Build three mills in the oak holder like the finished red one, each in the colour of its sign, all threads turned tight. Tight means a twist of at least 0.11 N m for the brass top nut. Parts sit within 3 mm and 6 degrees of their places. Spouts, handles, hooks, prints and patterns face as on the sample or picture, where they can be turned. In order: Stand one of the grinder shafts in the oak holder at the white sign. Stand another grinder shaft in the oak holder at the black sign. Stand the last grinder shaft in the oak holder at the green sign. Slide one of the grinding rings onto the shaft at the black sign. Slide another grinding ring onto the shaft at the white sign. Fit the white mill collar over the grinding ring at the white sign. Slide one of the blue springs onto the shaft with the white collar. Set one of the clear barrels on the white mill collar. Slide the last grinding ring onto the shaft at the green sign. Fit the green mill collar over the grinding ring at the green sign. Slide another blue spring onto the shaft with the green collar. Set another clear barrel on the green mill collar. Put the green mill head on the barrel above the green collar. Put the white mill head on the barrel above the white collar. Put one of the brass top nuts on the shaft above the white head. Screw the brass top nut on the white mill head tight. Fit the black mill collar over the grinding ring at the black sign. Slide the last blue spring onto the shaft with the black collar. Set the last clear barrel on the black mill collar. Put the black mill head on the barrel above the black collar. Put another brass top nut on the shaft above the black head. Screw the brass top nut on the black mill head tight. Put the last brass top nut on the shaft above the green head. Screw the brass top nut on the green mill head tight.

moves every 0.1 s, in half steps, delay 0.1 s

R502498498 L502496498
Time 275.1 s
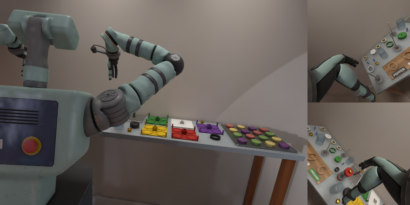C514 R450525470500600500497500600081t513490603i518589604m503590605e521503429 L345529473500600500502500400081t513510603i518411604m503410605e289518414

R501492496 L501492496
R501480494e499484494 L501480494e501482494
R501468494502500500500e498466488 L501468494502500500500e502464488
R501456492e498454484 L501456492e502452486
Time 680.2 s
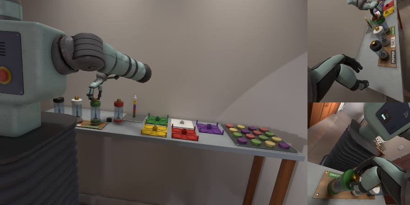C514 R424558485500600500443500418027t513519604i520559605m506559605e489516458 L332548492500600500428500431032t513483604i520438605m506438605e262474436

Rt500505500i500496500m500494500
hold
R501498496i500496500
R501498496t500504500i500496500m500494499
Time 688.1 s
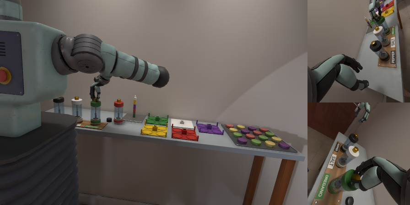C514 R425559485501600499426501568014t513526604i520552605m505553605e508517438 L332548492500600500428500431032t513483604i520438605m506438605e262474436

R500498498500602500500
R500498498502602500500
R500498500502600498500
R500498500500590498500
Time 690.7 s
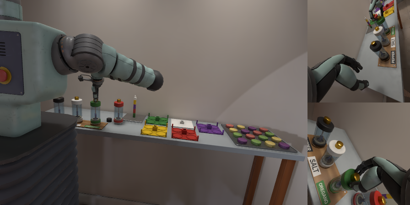C514 R425559485501600499464501593027t513519605i520559605m506559605e504521441 L332548492500600500428500431032t513483604i520438605m506438605e262474436

R500496500498402502500
R500496500498402502500e501490504
R500496500498402502500
R500496500500402502500
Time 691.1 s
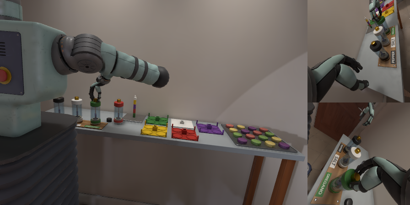C514 R425559485501600499407501536027t513519605i520559605m506559605e507517439 L332548492500600500428500431032t513483604i520438605m506438605e262474436

R500496498500402502500
R499496496500402500500
R499496496500404500500
R500496498498414500500
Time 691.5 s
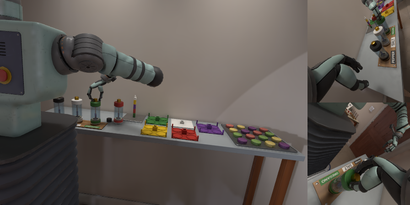C514 R425559485500600500407501463027t513519605i520559605m506559605e498517450 L332548492500600500428500431032t513483604i520438605m506438605e262474436

R500496498500430500500
R500496498500458500500
hold
hold
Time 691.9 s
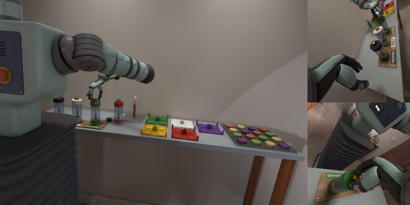C514 R424558485500600500430499428027t513519605i520559605m506559605e492516455 L332549492500600500428500431032t513483604i520438605m506438605e262474436

hold
R502500498t500506500i500496501m500494500
R500500498502500498500
Ri500495500m500494500
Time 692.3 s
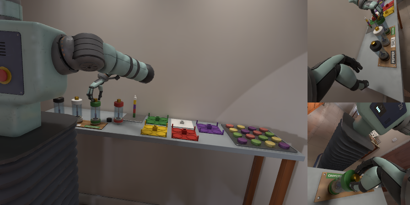C514 R424559485500600499431500428025t513520605i520558605m506558606e492516456 L332548492500600500428500431032t513483604i520438605m506438605e262474436

R500498498t500505500i500493500m500494500
Rt500500499i500493500m500499500
Rt500501500i500497500m500498499
Rt500507498i499498499m499496498
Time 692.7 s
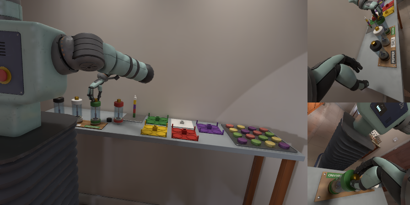C514 R424559485501600500431501428017t513523605i521552606m506553606e492516456 L332548492500600500428500431032t513483604i520438605m506438605e262474436

R502498498500506502500t501513497i499497498m499494498
R500498498500530502500t501512497m499495498
R502498498502556500500i499495498m500495498e532516468
R501498496502578500500
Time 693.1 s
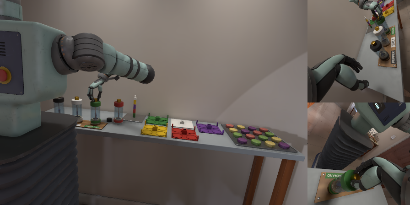C514 R424559485500600500424500435015t513525605i520552606m505553606e493517454 L332549492500600500428500431032t513483604i520438605m506438605e262474436

R501498496500592500500t501510497m500494498
R502498498500598500500t501512497
R502498498502598502500t502513496i499494498
R502498498502598502500m500493497e531494460
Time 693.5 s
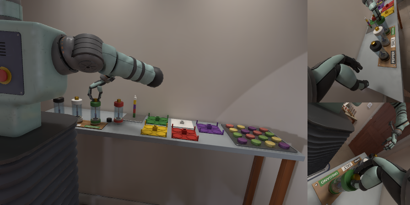C514 R424559485502600500400502495015t512525604i520552605m505553606e503518444 L332548492500600500428500431032t513483604i520438605m506438605e262474436

R500498498502598502500
R500498498502598500500
R500498498500598500500e491518507
R500498498502598502500
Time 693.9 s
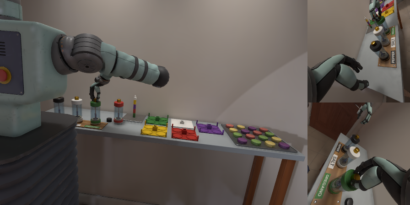C514 R424559485501600500429501571014t512525604i521552605m506552605e507518438 L332548492500600500428500431032t513483604i520438605m506438605e262474436

R500498500502598500500
R502498500502598500500
R502498498502596498500
R500498498502586498500
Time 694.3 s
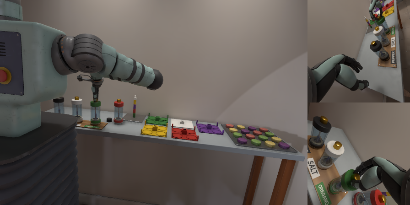C514 R424559485500600500487500599014t513525604i521552605m506552605e501521445 L332548492500600500428500431032t513483604i520438605m506438605e262474436

R500498500502570498500
R502496500502540498500
R502496498500514498500t502510497i499495498m500495498
Rt500503499i500498499m500498499
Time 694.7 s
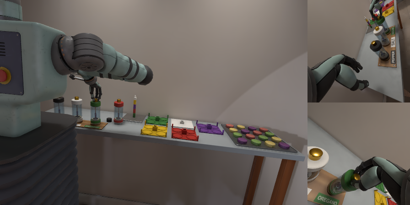C514 R424559485500600501537499593014t513525604i521552605m506552605e490517457 L332549492500600500428500431032t513483604i520438605m506438605e262474436

Rt500499500i500501500m500501500
Rt500499500i500502500m500501500
Rt500499500i500502500m500502500
Rt500498500i500503500m500503500
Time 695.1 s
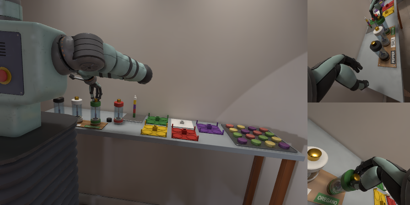C514 R424559485500600501537499593018t512523605i521553605m506554606e490517457 L332548492500600500428500431032t513483604i520438605m506438605e262474436

Rt500495500i500505500m500506500
R502498498m500505500
Rt500498500i499503500m500503500
hold
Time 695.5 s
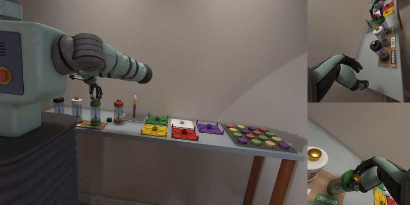C514 R424559485501600501537499593027t512519605i521558605m506559606e490517457 L332548492500600500428500431032t513483604i520438605m506438605e262474436

hold
hold
R502498498500496500500
R502498498498470500500
R501498496498440500500
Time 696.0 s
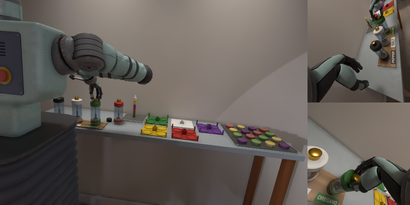C514 R424559485501600500528500596027t512519605i520559605m506559606e492519454 L332549492500600500428500431032t513483604i520438605m506438605e262474436

R501498496500418500500
R502496498502404500500
R502496498500398502500
R502496498500398502500
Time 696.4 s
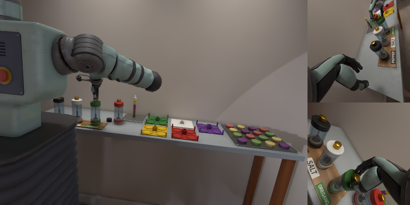C514 R424559485502600500470501596027t512519605i520559605m506559606e501523444 L332548492500600500428500431032t513483604i520438605m506438605e262474436

R500496500500398502500
R500496500500398502500
R500496500498398502500
R500496500498398500500e481500527
